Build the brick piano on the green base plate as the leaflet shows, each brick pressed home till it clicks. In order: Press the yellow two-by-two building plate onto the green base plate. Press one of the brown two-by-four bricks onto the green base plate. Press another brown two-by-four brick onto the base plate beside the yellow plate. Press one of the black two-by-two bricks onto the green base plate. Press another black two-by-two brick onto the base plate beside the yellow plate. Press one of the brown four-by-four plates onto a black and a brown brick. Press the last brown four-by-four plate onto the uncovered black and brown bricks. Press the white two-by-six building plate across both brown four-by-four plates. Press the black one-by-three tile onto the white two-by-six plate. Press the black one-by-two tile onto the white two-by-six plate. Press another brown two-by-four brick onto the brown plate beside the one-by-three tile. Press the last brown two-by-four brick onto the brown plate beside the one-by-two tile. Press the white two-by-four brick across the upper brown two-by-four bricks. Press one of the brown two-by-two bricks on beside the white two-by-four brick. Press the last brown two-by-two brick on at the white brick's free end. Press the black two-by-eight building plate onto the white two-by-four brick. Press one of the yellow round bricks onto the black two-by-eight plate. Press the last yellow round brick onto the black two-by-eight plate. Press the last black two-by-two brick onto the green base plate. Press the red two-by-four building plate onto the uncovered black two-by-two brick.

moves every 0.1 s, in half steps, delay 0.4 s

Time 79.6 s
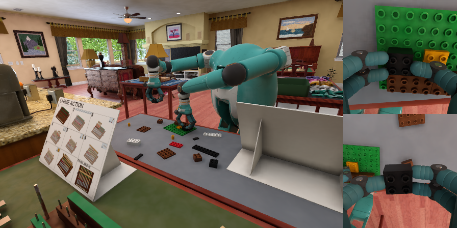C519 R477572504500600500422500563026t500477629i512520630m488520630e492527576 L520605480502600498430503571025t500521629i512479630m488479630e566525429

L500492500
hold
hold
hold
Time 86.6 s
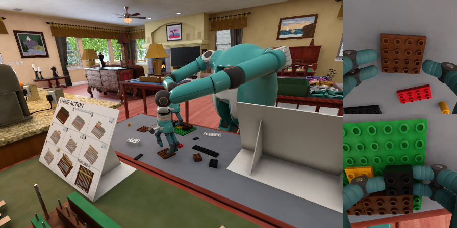C519 R504610500501600499430501572026t500477628i512520629m488520629e499550575 L494603419500600500438500578055t500536634i512465635m488465636e565529432

R500504500t500505498i500496499m500496499
R500500500t500499500i500501500m500501500
Rt500498500i500502500m500502500
Rt500497500i500503500m500503500
Rt500496500i500504500m500504500
Rt500496500
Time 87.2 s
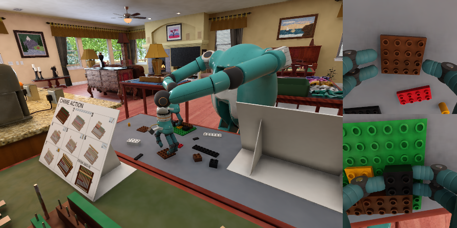C519 R504610500501600500430500572027t500476628i512520630m488520629e499550574 L494603418500600500438500578055t500536634i512465635m488465636e565528431

hold
Rt500497500
Rt500498500
hold
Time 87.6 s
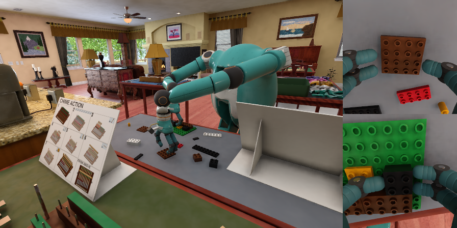C519 R504609500500600501430500572034t500473628i512524630m488524630e499550574 L494602418500600500438500578055t500536634i512465635m488465636e565528431

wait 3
Rt500500501
R500500500
R500498500
R500496500t500501500
Ri500501500
Rt500501500m500501500
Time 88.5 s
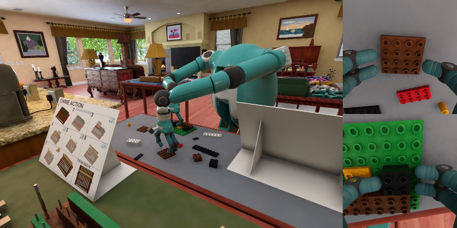C519 R504609500500600501430500572038t500470628i512525630m488525630e499549574 L494603418500600500438500578055t500536634i512465635m488465636e565528432

Rt500501501i500501500m500501501
Rm500501501
hold
R500496500
R500488500t500496500i500505500m500504500
R500478502t500492505i500509505m500509505
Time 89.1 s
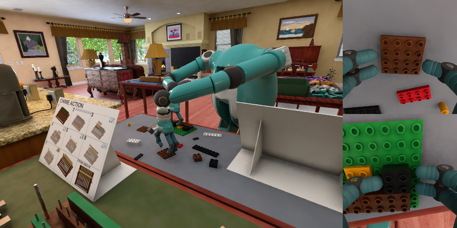C519 R504609500500600501430499572038t500471629i512526630m488526630e499549574 L494603418500600500438500578055t500536634i512465635m488465636e565528432

R502474502e493482503
R502478500
R500484500
hold
hold
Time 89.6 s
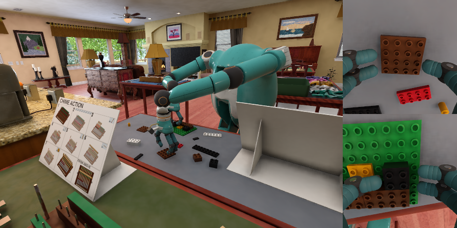C519 R504605500500600501430499572049t500466632i512532633m488532633e498547574 L494603418500600500438500578055t500536634i512465635m488465636e565528432

R500500500
hold
hold
hold
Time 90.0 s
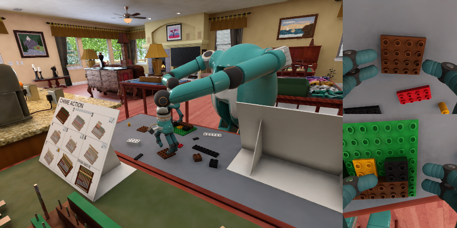C519 R504602501500600501430499572054t500464634i512535635m488535635e497546574 L494603418500600500438500578055t500536634i512465635m488465636e565528432

L500506500
L500514500
L500524502
L500528502
L500524502
L500516500
L502512500
